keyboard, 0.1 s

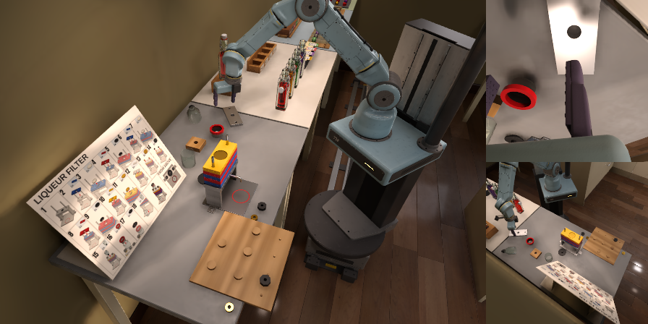R -37 747 1162, -8 100 2, 90 6 43, 67. Base. Camera 1689, 1 69 72, 100 -1 0

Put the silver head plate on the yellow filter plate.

> d5 f7 w14 e2 l1
